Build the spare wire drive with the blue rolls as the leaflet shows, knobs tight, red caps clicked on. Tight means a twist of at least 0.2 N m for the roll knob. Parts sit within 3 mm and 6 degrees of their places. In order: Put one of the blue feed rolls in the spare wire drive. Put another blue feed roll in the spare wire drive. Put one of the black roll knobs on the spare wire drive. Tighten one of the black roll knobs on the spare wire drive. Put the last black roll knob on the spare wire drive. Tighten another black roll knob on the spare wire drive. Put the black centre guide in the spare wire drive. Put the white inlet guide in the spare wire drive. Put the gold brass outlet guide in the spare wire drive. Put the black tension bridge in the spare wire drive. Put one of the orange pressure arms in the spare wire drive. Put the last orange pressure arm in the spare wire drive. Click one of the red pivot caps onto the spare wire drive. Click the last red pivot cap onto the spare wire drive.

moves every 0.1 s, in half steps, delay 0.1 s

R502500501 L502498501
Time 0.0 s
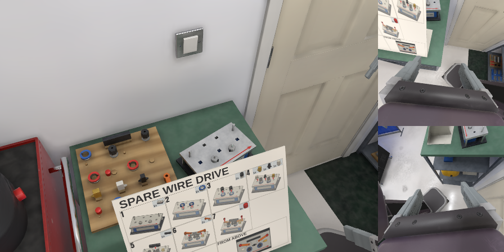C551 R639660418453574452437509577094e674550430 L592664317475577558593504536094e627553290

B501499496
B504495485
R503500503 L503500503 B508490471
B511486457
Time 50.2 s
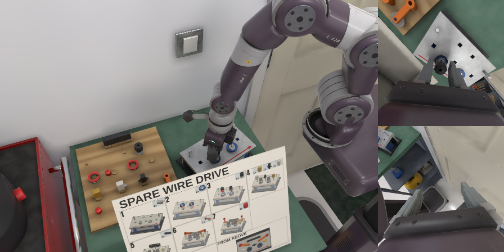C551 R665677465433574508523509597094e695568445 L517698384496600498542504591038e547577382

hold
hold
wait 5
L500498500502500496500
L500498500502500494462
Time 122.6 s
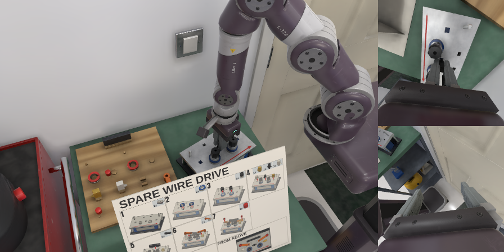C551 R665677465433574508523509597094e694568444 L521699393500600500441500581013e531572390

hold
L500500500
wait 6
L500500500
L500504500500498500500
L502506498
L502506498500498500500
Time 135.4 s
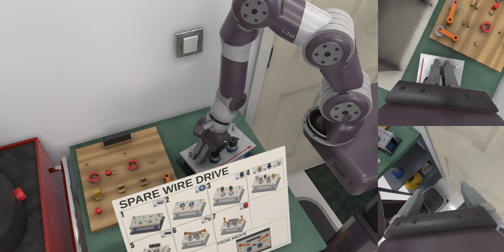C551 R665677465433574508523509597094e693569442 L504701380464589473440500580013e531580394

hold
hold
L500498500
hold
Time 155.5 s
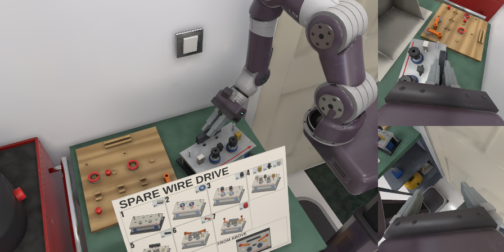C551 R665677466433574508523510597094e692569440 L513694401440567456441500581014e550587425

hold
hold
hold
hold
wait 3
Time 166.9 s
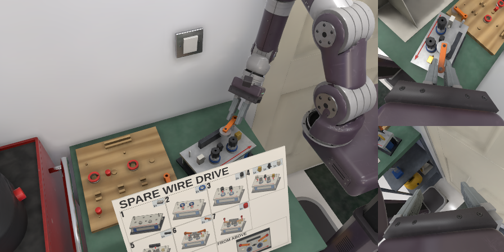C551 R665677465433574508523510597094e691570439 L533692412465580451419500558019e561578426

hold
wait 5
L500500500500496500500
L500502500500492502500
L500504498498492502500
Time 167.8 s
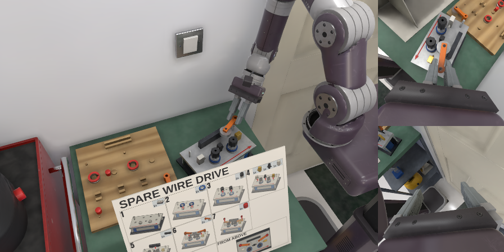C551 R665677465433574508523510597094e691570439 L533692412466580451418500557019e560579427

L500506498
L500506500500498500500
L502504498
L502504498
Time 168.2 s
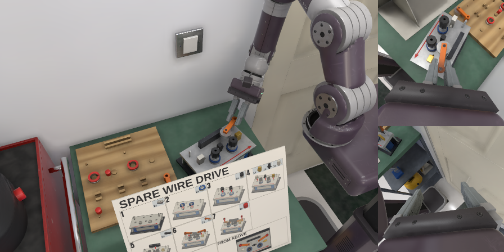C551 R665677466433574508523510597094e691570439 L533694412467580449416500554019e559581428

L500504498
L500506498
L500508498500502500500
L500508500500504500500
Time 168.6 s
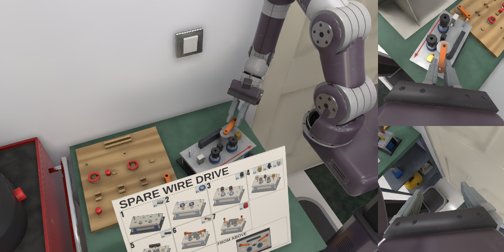C551 R665677466433574508523510597094e691570439 L533695412467580449416500554019e559582429

L500508500500504500500
L500510500
L500510500500502500500
L500508500
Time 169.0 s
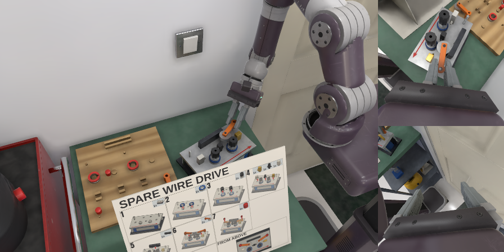C551 R665677465433574508523510597094e691570439 L532698412466580450417500556019e558584430

L502508500502502500500
L502510500
L500510500
L500508500
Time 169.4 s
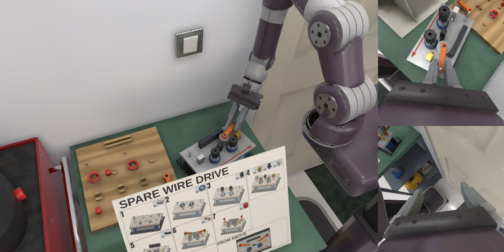C551 R665677465433574508523509597094e691570439 L533700412466580451418500557019e558586431

L500504500
L500504500
L500504500
hold
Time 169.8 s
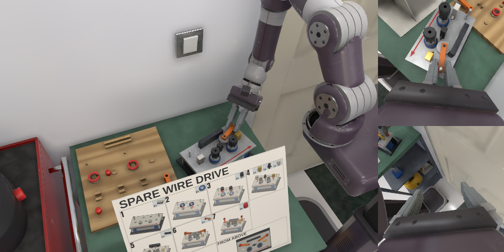C551 R665677465433574508523509597094e691570439 L532702412466580451418500557019e557587432

hold
hold
L500500500500500502510
L500500500500500502505
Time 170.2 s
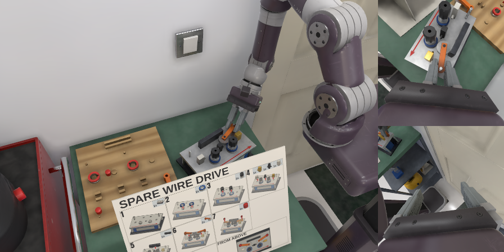C551 R665677465433574508523509597094e691570439 L532702412465580451418500557030e557588432

L502498498
hold
hold
hold
hold
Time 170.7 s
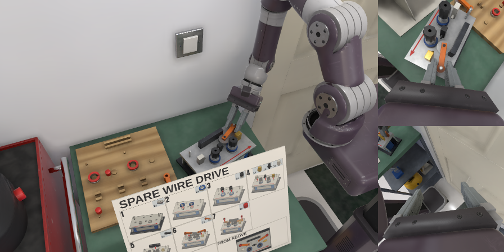C551 R665677466433574508523510597094e691570439 L533702412465580451418499557024e558588432

L500500498
hold
hold
L500498496
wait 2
L500482500
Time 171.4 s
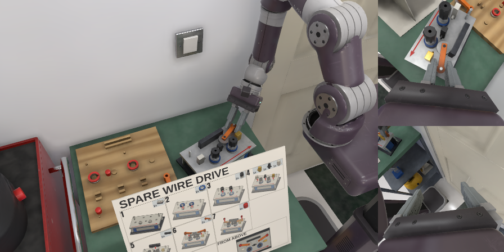C551 R665677466433574508523510597094e691570439 L532702412465580451418500557024e558588432

L500466498
L496460494502498498500
L489464489504494496500
L472480476510484493500
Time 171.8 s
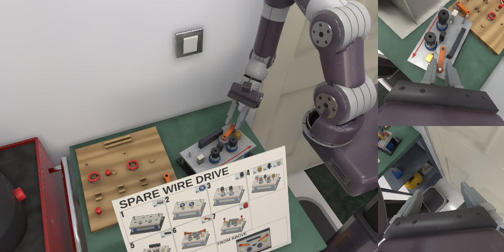C551 R665677466433574508523510597094e691570439 L532695411467581451417500556024e558580426

L455496461517472491510
L437504446525464488500
L422504437529460488500
L414502433531458490500
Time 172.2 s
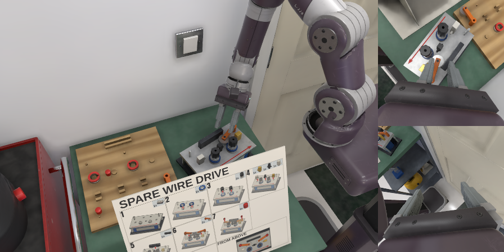C551 R665677466433574508523510597094e691570439 L523694404481588457408500540034e548577416

L412502433534456492500
L410500436534456496500
L408500436534458500500
L410506438532460504500
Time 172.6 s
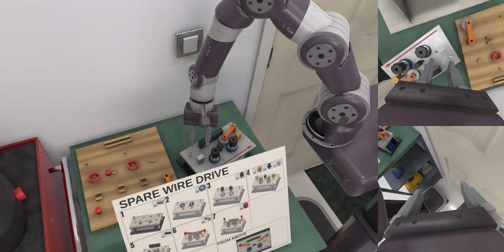C551 R665677465433574508523510597094e691570439 L501695388500598480400501505034e531577389

L412514439528464504500
L429532448520474505500
L447546461512484505500
L471542480
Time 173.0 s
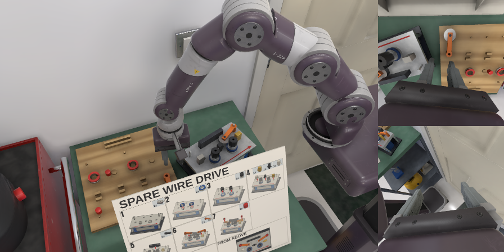C551 R665677465433574508523509597094e691570439 L483700375501600499402501481034e521587376

L488530493500498502500
hold
L502504500
hold
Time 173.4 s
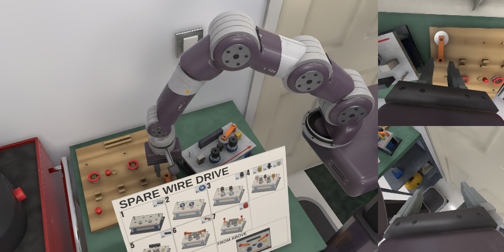C551 R665677465433574508523509597094e691570439 L480706373500600500402500479034e519591375

hold
hold
L502498502
L502496504
L502496504
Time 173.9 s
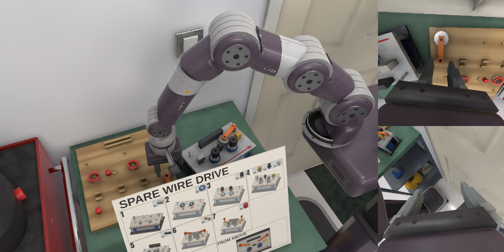C551 R665677465433574508523509597094e691570439 L480706373500600500402500479034e519591375

hold
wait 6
L504498500
hold
L502498498
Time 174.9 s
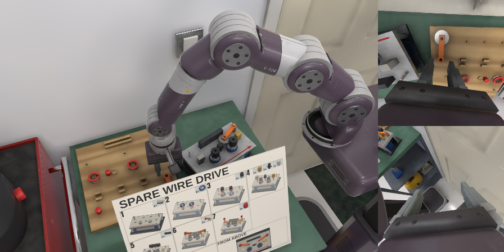C551 R665677465433574508523509597094e691570439 L480706374500600500402500479034e519590375

hold
hold
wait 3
L502506502
L502516502
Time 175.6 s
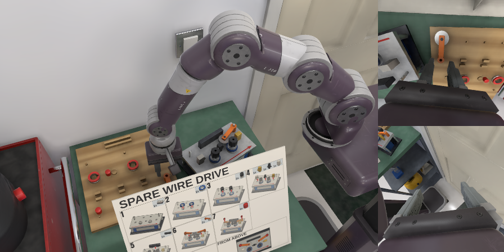C551 R665677465433574508523509597094e691570439 L480706374500600500402500479034e519591375

L502526500
L502534500
L500534500
L502528500
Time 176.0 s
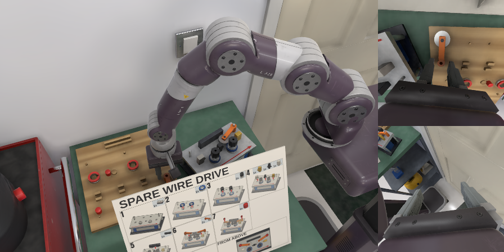C551 R665677465433574508523509597094e691570439 L480712374500600500402500479034e517595375

L502516500
L502508500
hold
hold
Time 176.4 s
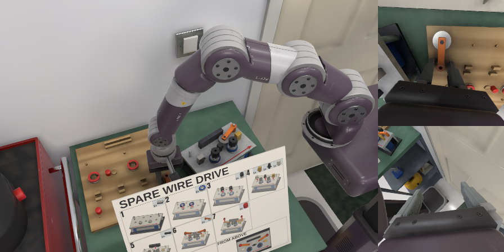C551 R665677465433574508523509597094e691570439 L480717374500600500402500479034e515599375

L502498502500500500466
hold
L502498500
hold
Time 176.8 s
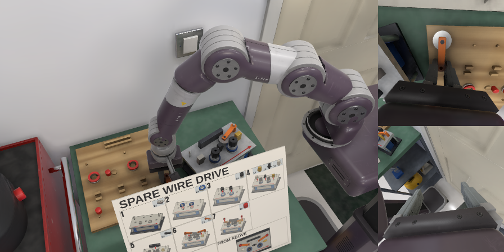C551 R665677465433574508523509597094e691570439 L480717374500600500402500479019e515599375

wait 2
L502482500
L502462500500498500500
L506434504500486500500
L512414507500472500500
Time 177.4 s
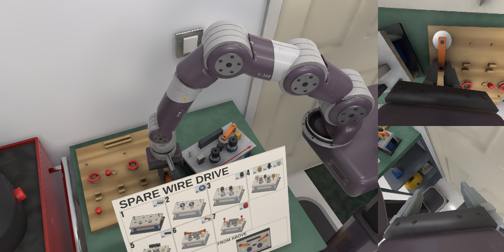C551 R665677465433574508523509597094e691570439 L480711374500600500403500477019e517596375

L521404513500450500500
L527406518500428498500
L532426524500414498500
L536450526500406498500
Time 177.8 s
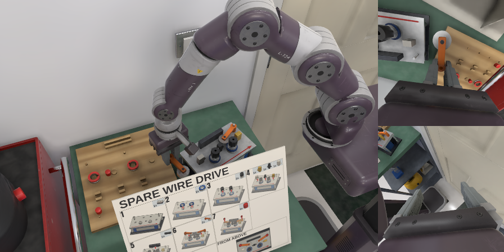C551 R665677465433574508523509597094e691570439 L486690378499600500427499432019e529578378

L538476528500402498500
L538492528500404498500
L538498526500412498500
L536500524500424500500
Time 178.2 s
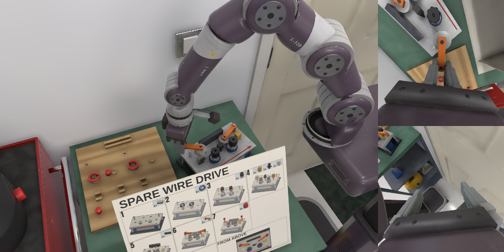C551 R665677465433574508523509597094e691570439 L494688384500600500490500401019e534573381

L527510518500446500500
L521522515500468500500
L512526507500484498500
L504522504
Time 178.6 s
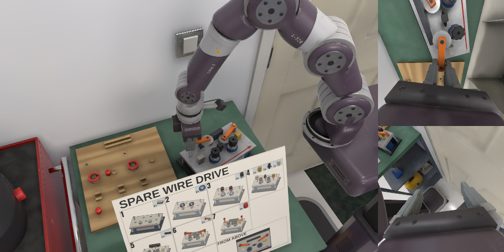C551 R665677465433574508523509597094e691570439 L498691387500600500518500402019e534573383

L502512502
L504502500
hold
hold
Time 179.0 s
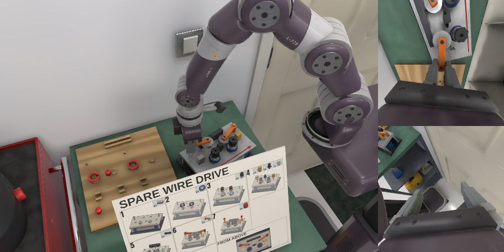C551 R665677465433574508523509597094e691570439 L498694387500600500519500402019e532575384

hold
hold
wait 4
L502500500500502500500
L500502500500508500500
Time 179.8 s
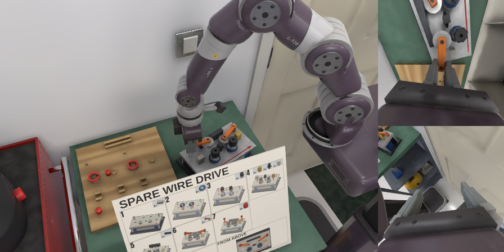C551 R665677465433574508523509597094e691570439 L498694387500600500518500402019e532575384

L500504500502508500500
L502504500502504500500
L502504500
L502504500
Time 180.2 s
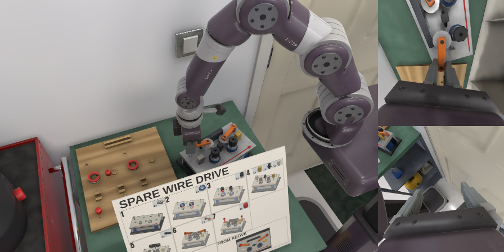C551 R665677465433574508523509597094e691570439 L498695387500600500514500401019e531576384

L502504500
L502504500
L502506500
L502508500
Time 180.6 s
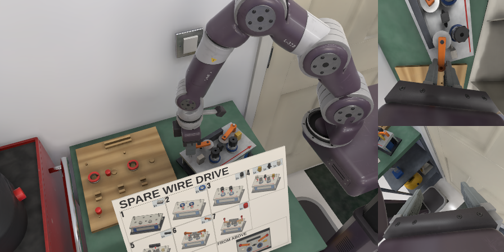C551 R665677465433574508523509597094e691570439 L498697387500600500514500401019e530578384

L502508500500498502500
L500508500500496502500
L502508500500496500500
L502508500
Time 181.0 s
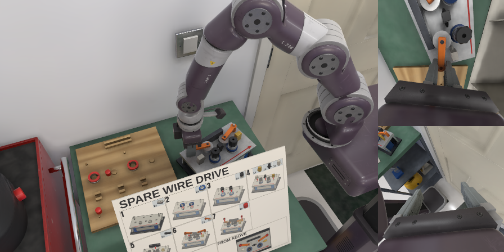C551 R665677465433574508523509597094e691570439 L498699387500600500516500401019e529579384

L502508500500498500500
L502508500
L502508500
L502508500
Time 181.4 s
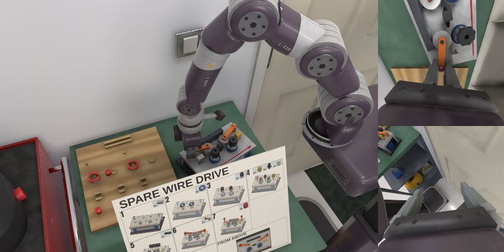C551 R665677465433574508523509597094e691570439 L498702387500600500517500401019e527581384

L500506500
L500506500
L502504500
L502502500
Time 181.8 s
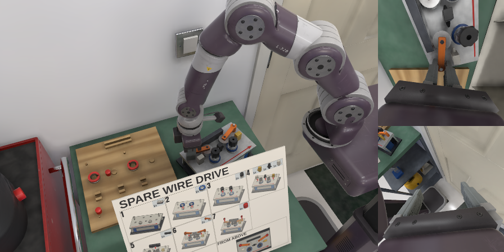C551 R665677465433574508523509597094e691570439 L498703387500600500517500401019e527582384

L502500500
L502500500
hold
hold
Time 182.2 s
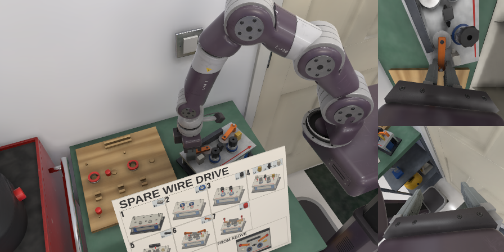C551 R665677465433574508523509597094e691570439 L498704387500600501517501401019e526583384

L502500500500500500510
L502500500500500500505
hold
hold
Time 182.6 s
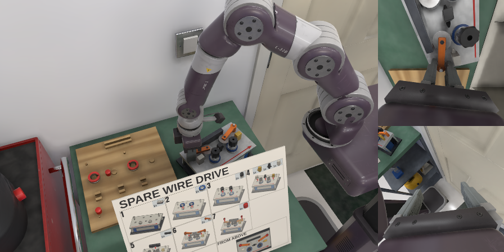C551 R665677465433574508523509597094e691570439 L498704387500600501517501401024e526583384

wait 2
L500486500
L502474500500502500500
L504462500500514496500
L506456500499532490500
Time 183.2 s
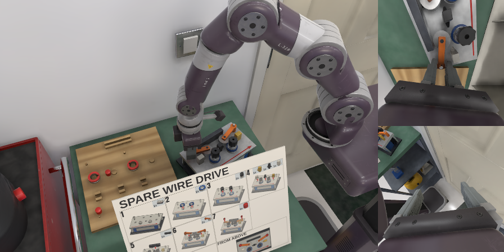C551 R665677465433574508523509597094e691570439 L498700387500600500515500401024e528581384

L506470496499554482500
L505490488499570478500
L498498474497578476500
L492498462493580478500
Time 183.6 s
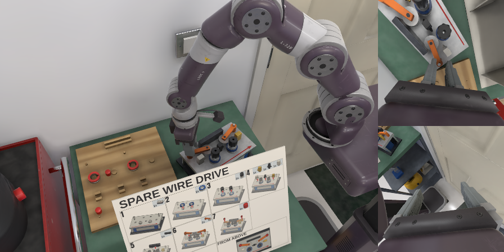C551 R665677465433574508523509597094e691570439 L499695385513599496472500404024e529579384

L483498449487578479500
L474498441483578481507
L460500436479578483500
L446500433477578487500
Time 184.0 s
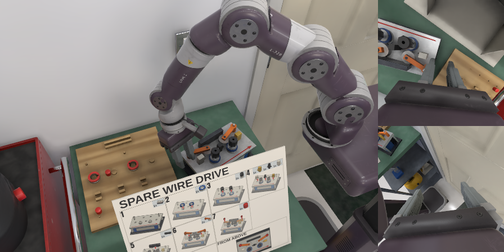C551 R665677465433574508523509597094e691570439 L494695374520595476423500437031e524584384

L430502436475580492500
L416504443476580494500
L403506456474580498500
L392508471474580504500
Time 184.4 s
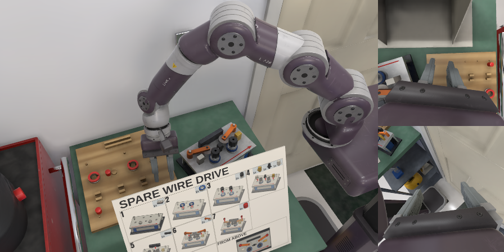C551 R665677465433574508523509597094e691570439 L478696361505587452400501491031e519591385

L383510493476580507500
L379514514477580511500
L380516540479580513500
L390518561483576515500
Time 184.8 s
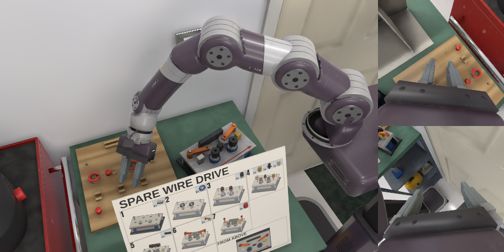C551 R665677465433574508523509597094e691570439 L452699361470577444413501548031e515601387

L410516570489566515500
L434512568493554514500
L459508553495538512500
L478504533499522508500
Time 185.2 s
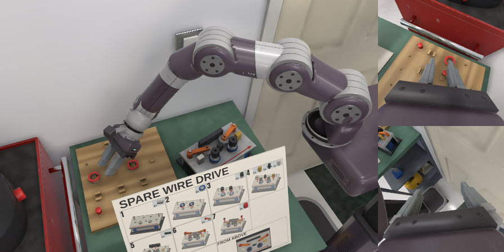C551 R665677465433574508523509597094e691570439 L434703375439568458444501583031e513610392

L491500517502512504500
hold
hold
hold
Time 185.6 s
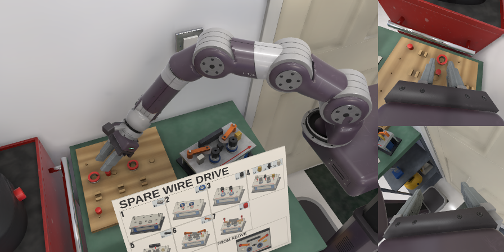C551 R665677465433574508523509597094e691570439 L432703378436567462448500586031e513611392

hold
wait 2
L502506500
L502518500
L502530500498500500500
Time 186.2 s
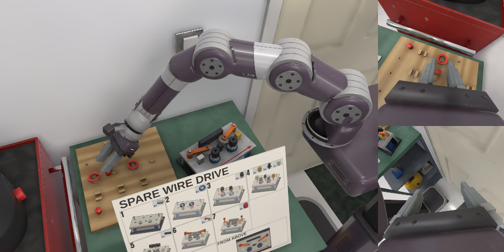C551 R665677465433574508523509597094e691570439 L432705378436567462448499586031e513612392

L504538500
L502538500
L502532500
L504518500
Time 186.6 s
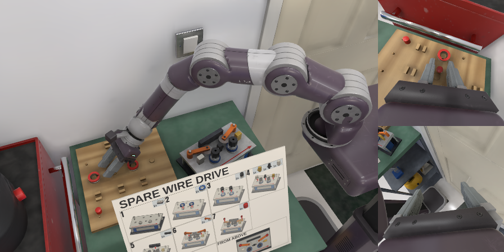C551 R665677465433574508523509597094e691570439 L432714378437567461448500586031e511620392

L502506500
L504502500
hold
hold
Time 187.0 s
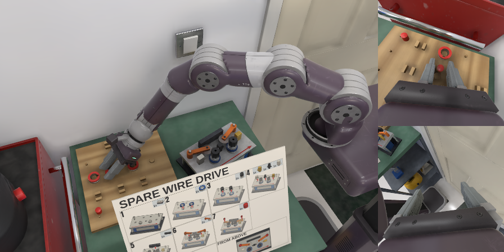C551 R665677465433574508523509597094e691570439 L432715378436567461448500586031e511622392

L502498500500500500469
hold
hold
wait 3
L502482500
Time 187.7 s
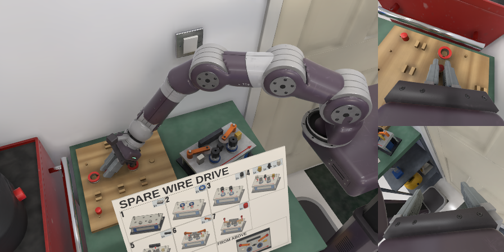C551 R665677465433574508523509597094e691570439 L432715378436567461448500586016e511622392

L504464500
L516438501500498500500
L532418504500494500500
L557416506500490500500
